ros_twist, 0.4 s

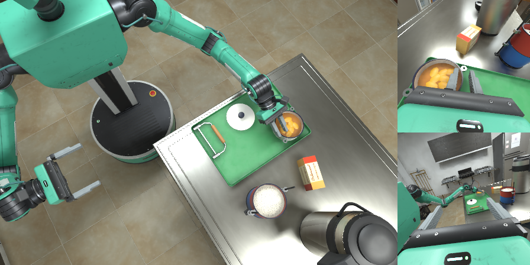R 504 -114 343, -1 100 -7, 100 1 -8, 110. L 666 535 78, 82 11 -56, 14 -99 1, 26. Base. Camera 770 101 1085, -25 14 -96, 49 87 0

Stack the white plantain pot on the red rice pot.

right_twist: {linear: {x: 0.000, y: 0.000, z: 0.000}, angular: {x: 0.00, y: 0.00, z: 0.00}}
right_gripper: {position: 0.110}
left_twist: {linear: {x: 0.000, y: 0.000, z: -0.058}, angular: {x: 0.02, y: -0.01, z: 0.02}}
left_gripper: {position: 0.026}
cmd_vel: {linear: {x: 0.000, y: 0.000}, angular: {z: 0.000}}
